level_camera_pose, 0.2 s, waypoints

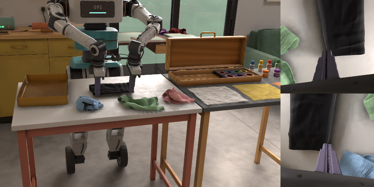R -208 591 1599, -6 97 25, 25 26 -93, 2. L -31 590 1647, -7 97 25, -25 -26 93, 2. Base. Camera 618, 1 35 94, 100 -3 0
R448648650494597525525526407002 L492648662493597525475474593002 B500500500

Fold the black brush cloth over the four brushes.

R448648650493597524525525407012 L493648662493597525475474593013
